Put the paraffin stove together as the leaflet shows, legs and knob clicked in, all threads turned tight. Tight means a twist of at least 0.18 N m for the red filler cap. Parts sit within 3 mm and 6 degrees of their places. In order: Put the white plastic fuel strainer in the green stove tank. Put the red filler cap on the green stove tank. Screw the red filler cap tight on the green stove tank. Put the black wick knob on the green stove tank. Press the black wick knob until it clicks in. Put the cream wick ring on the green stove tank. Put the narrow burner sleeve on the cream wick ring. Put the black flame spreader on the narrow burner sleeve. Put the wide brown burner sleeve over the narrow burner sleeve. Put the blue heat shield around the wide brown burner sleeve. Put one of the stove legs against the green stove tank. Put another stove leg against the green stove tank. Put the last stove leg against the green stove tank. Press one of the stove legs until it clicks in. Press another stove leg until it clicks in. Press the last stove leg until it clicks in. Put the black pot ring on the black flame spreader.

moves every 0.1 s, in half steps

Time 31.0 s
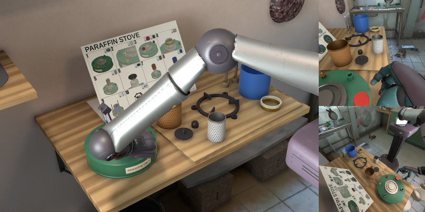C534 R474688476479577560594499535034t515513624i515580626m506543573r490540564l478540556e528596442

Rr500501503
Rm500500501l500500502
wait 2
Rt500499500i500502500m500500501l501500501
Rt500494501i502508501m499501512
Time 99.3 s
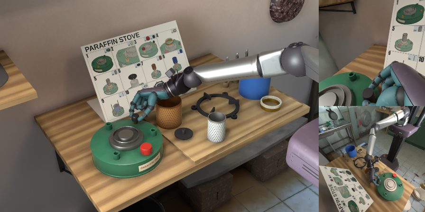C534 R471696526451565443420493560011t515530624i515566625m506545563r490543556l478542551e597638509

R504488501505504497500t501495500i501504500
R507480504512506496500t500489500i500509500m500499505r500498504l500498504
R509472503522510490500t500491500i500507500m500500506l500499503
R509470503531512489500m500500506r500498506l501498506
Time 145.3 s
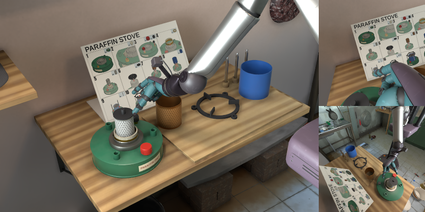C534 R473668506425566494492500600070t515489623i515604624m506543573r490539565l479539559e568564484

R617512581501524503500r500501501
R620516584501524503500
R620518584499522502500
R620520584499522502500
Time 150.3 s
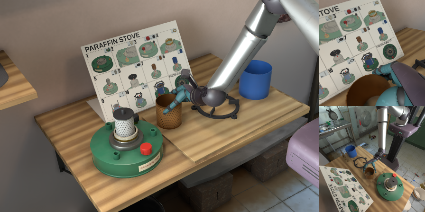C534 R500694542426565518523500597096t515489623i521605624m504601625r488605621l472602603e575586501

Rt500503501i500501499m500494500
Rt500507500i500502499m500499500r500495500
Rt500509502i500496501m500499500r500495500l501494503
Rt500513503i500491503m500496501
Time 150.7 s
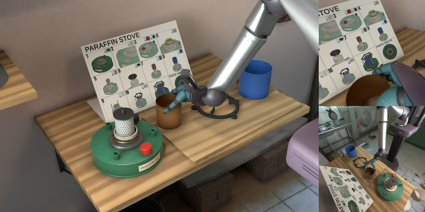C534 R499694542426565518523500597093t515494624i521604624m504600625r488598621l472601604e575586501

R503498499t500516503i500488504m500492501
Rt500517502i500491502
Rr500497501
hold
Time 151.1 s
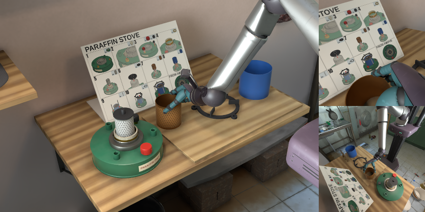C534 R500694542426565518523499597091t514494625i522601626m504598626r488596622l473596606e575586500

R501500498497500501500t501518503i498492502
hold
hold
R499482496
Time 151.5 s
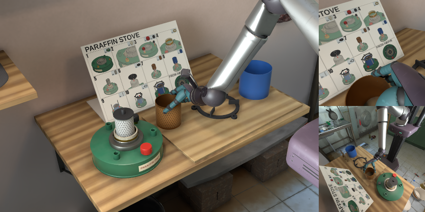C534 R499694542426564518523500597091t514493625i522601626m504598626r488595622l473596606e575586500

R496462492498498499500
R487436483500494500500
R479414474500490500500
R471398465500486500500
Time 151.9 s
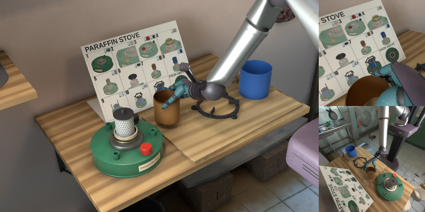C534 R498686540425565516521500598091t515494625i521601626m504598626r488595622l473596606e576579498

R465384459500486500500
R462380456500484500500
R461378453500484500500t502518503i499493502m501495500
R458380450499484502500
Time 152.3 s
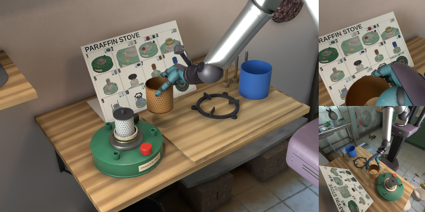C534 R492668533424565510513500599091t515494625i521601626m504598626r488595622l473596606e577564490

R453384444499482502500
R444394435500482500500
R436408426500482500500
R427426415500482500500
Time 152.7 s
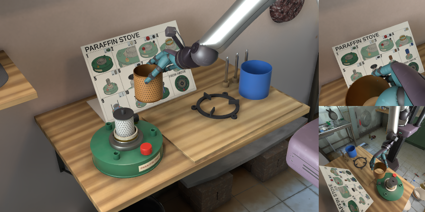C534 R483651523424565502503500600091t516494625i521602626m504599626r488595622l473596606e578553479

R422444411500482500500
R424460412500484500500t499517502i499492502m500493500r500499500
R428472417499486502500
R439488429499488502500
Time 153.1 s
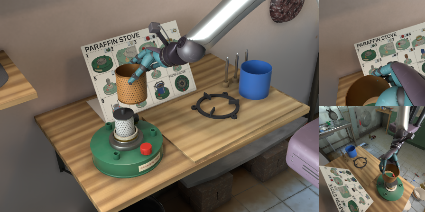C534 R470644509424565496494500600091t515495625i521602626m504599626r488595622l473596606e573549471

R452502442499490502500
R471518461e475520506
R484524478e480522515
Re489518515
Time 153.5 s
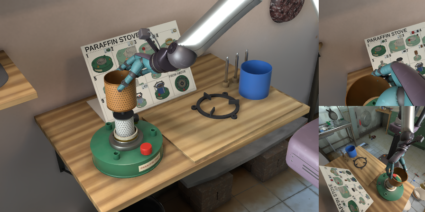C534 R464646502424564492490501600090t515495625i520602626m504599626r487595622l473596606e569551471

R499510496
hold
hold
hold
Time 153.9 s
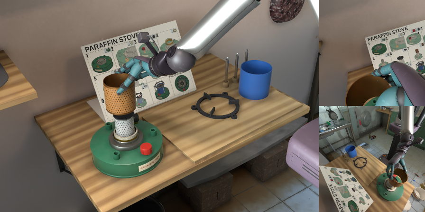C534 R463647501424564492490501600090t515495625i520602626m504599626r487595622l473596606e568553472

hold
Rt499516502m501493500
hold
R506498502
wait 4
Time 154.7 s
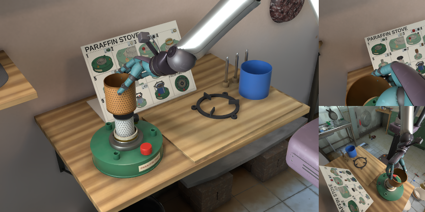C534 R464648502424564492490501600091t514495625i520602626m504599626r487596622l473596606e568553472

R503510497505500497500
R503528497508500496500
R503552497
R503570499505500497500
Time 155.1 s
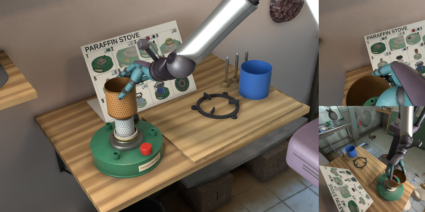C534 R464653502425566494490498599091t514495625i520602626m504599626r487596622l473596606e566555473

R504582499
R503584499
R503576497
R503566497
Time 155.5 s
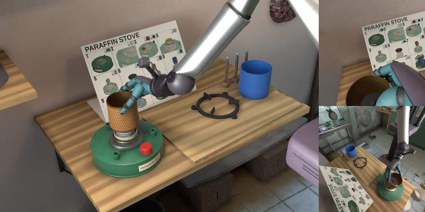C534 R464664502425566494490497599091t514495625i520602626m504599626r487596622l473596606e561564478

R504550499
R504538499
R504522499
hold
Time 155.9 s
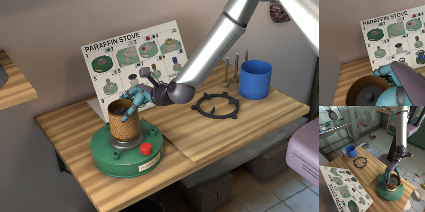C534 R464672501425566495490497599091t514495625i520602626m504599626r487596622l473596606e559569480

hold
hold
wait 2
R502502501498500499500
R501504503
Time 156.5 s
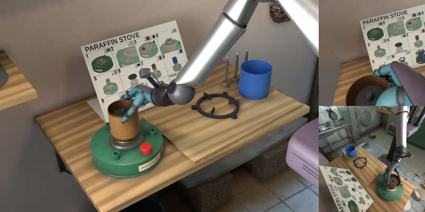C534 R464672501425566494490497599091t514495625i520602626m504599626r487596622l473596606e558570480

R503508503
R504510501
R504512499
R503512499
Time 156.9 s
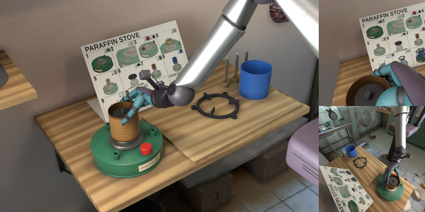C534 R464675502425566494490498599091t514495625i520602626m504599626r487596622l473596606e558571481

R503512499
R503512499
R503512499
R503512499
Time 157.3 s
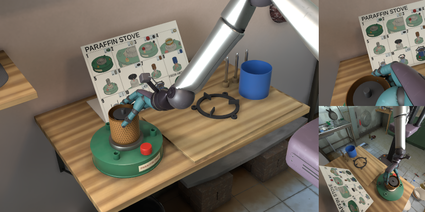C534 R464677502426566494490498599091t514495625i520602626m504599626r487596622l473596606e557573482

R503512499
R504510499
R503498499
hold
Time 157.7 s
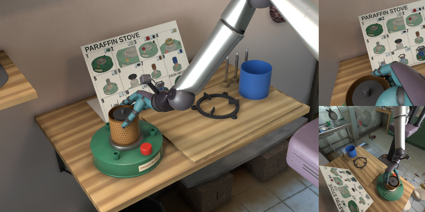C534 R464677502425566494490498599091t515495625i521602626m504599626r488595622l473596606e557574482

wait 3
Rt499515502i498493501m501493500r501498500
Rt499510502i499496501m501495500
R502496501t500502500i500499500m500499500r500499500
Rt500499500i501502500m500501500r500502500l500501499
Rt500497499i500504498m500503500r500504500l500503499
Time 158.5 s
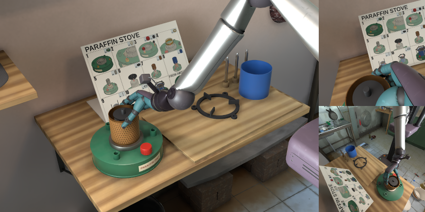C534 R464677502426566494490498599092t515494624i521602625m504599625r488595622l473596606e557574482

Rt500495499i500507497m500508499r500510500l500507496
Rt501491496i500508496m500510498r500513498l500508495
Ri500504499l499508495
Rt500496498i500501500r500505498
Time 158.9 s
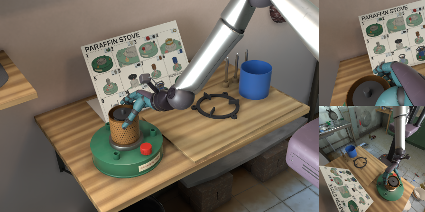C534 R464677502425566494490498599096t515485621i521611622m504610624r488609621l472605601e557574482

hold
hold
R516482501t500494497i500508495m500508495r500508494l500508494
R534466507499500497500t500486492i500516488m500513490r500514490l499515487
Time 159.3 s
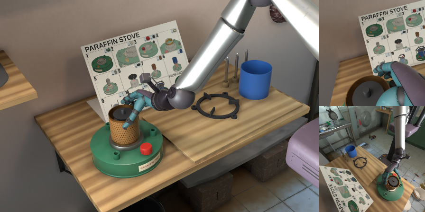C534 R465676502426566494490498599096t515480619i521614620m504615621r488615616l472613596e557573482

R560460524500504494500t502484489i500516488m500513490
R582464546500508487500t499490492m500510492r500510493l499507493
R599476564500512481500t499496495
R611484579501516477500t499499498
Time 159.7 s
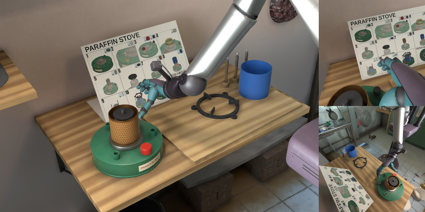C534 R475671508429570496493498600096t515467610i521627610m504627611r488627608l470623587e564565481

R618492583499516477500
R621494586499516477500
R621496586500516475500
R622496589498518474500
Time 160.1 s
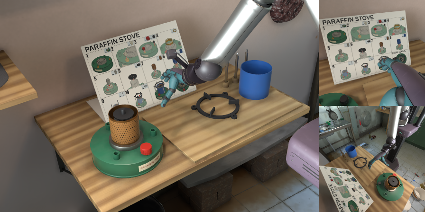C534 R493671522439579502502499600096t515466609i521627609m504628611r488628607l470623586e571557480

R621498586498518474500
R620496588497518476500
R620496588497516476500
R620496588497516476500
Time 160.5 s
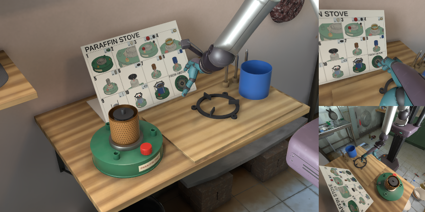C534 R512671536451587506511499599096t515466609i521627609m504628611r488628607l470623586e574553478

R620496588496516475500
R620498588496516475500
R619500586496516475500
R617500585495516477500
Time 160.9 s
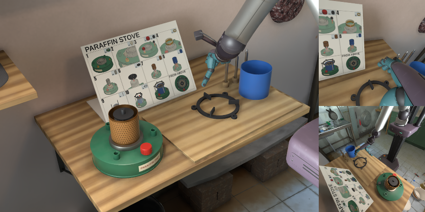C534 R534672552465593508521500598096t515466609i521627609m504628611r488628607l470623586e572552475

R613498584495516477500
R609494584494516479500e382574461
R609492584495516477500e391588474
R615490586495516477500e418594500
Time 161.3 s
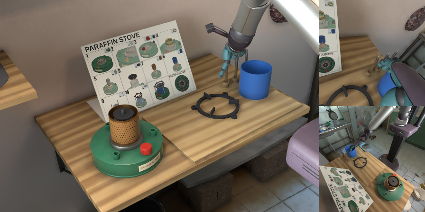C534 R551672565476597506529501596096t515466609i521627609m504628611r488628607l470623586e556561470

R620492588494516475500
R622496591493516477500
R618498588493516477500
R615502584492516479500
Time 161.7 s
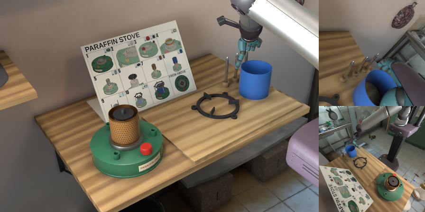C534 R570672580489599504537501593096t515466609i521627609m504628611r488628607l470623586e550575475

R604508574492516480500
R589516563493514483500
R563526544496510488500
R538534525496506492500
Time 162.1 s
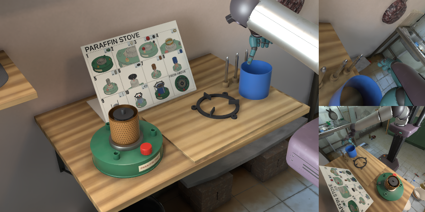C534 R583674589498600500543501590096t515466609i521627609m504628611r488628607l470623586e552587484

R520530511
R509520503
hold
hold
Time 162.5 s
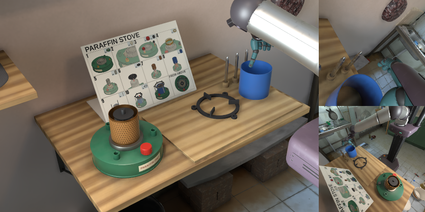C534 R585678590499600499544501590096t515466609i521627609m504628611r488628607l470623586e552591486

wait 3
R501498498
R499498497e494510498
hold
hold
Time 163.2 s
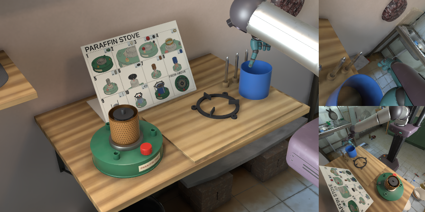C534 R585678590499600499544501590096t515466609i521627609m504628611r488628607l470623586e552591486

hold
hold
R503518499503500499500t500501501i500499501m500499501r500499501l500499501
R503538499t500502501i500498501
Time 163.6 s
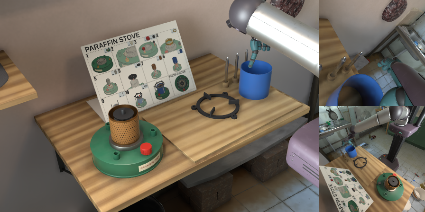C534 R585679590500600500544500590096t515467609i521627610m504627611r488628608l470622587e552592486

R503554499t500501501i500499501
R503556499t500503503i500495504m500495504r500494505l501497503
R503550499t500503503m500495504
R503544497500498500500t500503503i500495504m500495504r500493505l501497503
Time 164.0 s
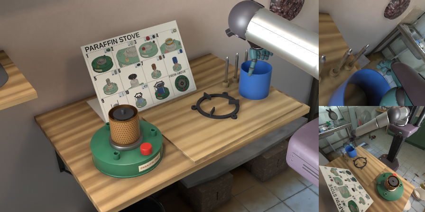C534 R585687590500600500544500590096t515470612i521622613m504623615r488623612l471619590e552597488

R503528499t500503502i500495504m500495504r500493504l501498502
Ri500495504m500495504r500494504l501498502
Rt500502502i500494504m500495504r500495503l500497503
Rt500497498i500494504m500494503r500495503l500497503
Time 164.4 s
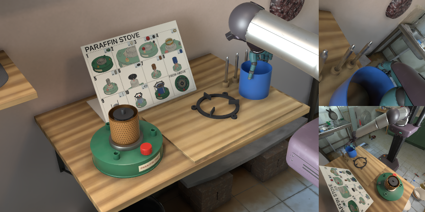C534 R585691590500600500544500590096t515472614i521617618m504616620r488615617l472616593e552599488

Ri500499501m500494504r500495503l500497503
Ri500499500m500494503r500495503l500496503
Rm500495503r500495503l500495504
Rt500503502i500493503m500499500l500492506
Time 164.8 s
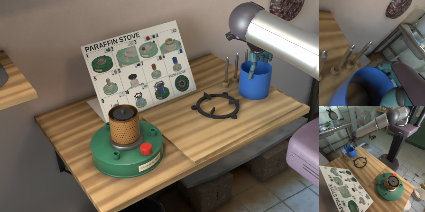C534 R585691590500600500544500590096t515469612i521616618m504612623r488609621l472611597e552599489

Rt500508504i500491504m500498499
Rt500511506i500490504m500496499r500497501
Rm500496500r500497501
Rt499507503i500489504m500493502r500495501l500498501
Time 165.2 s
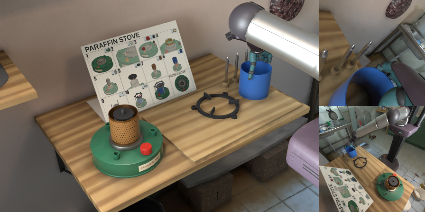C534 R585691590500600500544500590096t516478617i521613620m504611622r488608621l472605602e552599488

R501498498i500489505
R496482494t498503501
R487464487500496500500t496502501
R466440474500490500500
